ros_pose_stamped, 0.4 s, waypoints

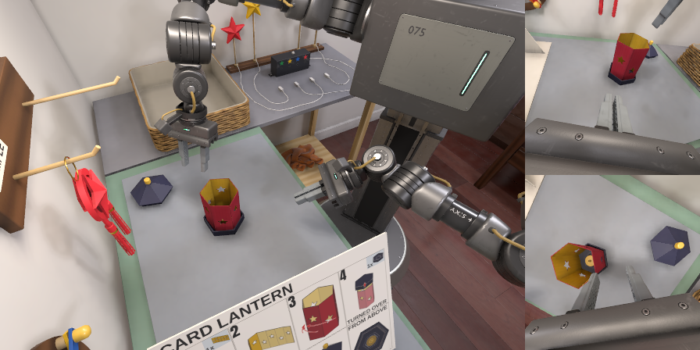R 552 -392 196, 26 6 -96, 27 -96 1, 46. L 444 -134 134, 60 -63 -50, -73 -69 0, 4. Base. Camera 838 48 717, -52 -40 -76, -60 80 -1
right_pose: {position: {x: 0.5517, y: -0.3919, z: 0.1957}, orientation: {x: -0.982, y: -0.136, z: -0.133, w: 0.014}}
right_gripper: {position: 0.0457}
left_pose: {position: {x: 0.4439, y: -0.1344, z: 0.1345}, orientation: {x: 0.795, y: -0.342, z: 0.460, w: 0.198}}
left_gripper: {position: 0.0042}
base: {forward: 0.0000, left: 0.0000, turn_left: 0.000}

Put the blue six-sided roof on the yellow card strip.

right_pose: {position: {x: 0.5930, y: -0.5394, z: 0.1496}, orientation: {x: -0.965, y: -0.127, z: -0.229, w: 0.027}}
left_pose: {position: {x: 0.4438, y: -0.1347, z: 0.1344}, orientation: {x: 0.795, y: -0.342, z: 0.460, w: 0.198}}
left_gripper: {position: 0.0071}
base: {forward: -0.0001, left: 0.0000, turn_left: 0.000}
